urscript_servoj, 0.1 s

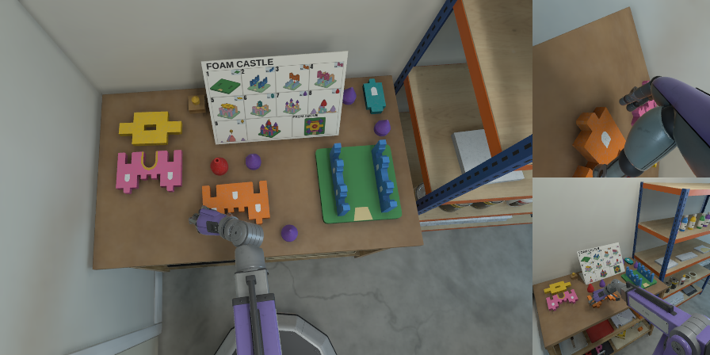R joints 19 76 42 46 -54 -119, 653 -89 872, 48 -18 -86, 35 94 0, 87, tips 15 -4 122, 23 97 121, 6 98 123, -9 31 79, -18 32 70. Torso joints 680. Base. Camera 395 -154 2004, 25 -12 -96, -44 -90 0
servoj([0.3246, 1.3229, 0.042, 0.8088, -0.9414, -2.0844])
rq_move(17)
set_thumb([0.015, -0.004, 0.122])
set_index([0.023, 0.097, 0.121])
set_middle([0.006, 0.098, 0.123])
set_ring([-0.009, 0.031, 0.079])
set_little([-0.018, 0.032, 0.070])
set_torso([0.680])
set_base([0.000, 0.000, 0.0000])

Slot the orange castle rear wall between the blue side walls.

servoj([0.3257, 1.2891, 0.047, 0.8266, -0.9193, -2.1151])
rq_move(31)
set_thumb([0.015, -0.001, 0.122])
set_middle([0.006, 0.095, 0.123])
set_ring([-0.009, 0.031, 0.077])
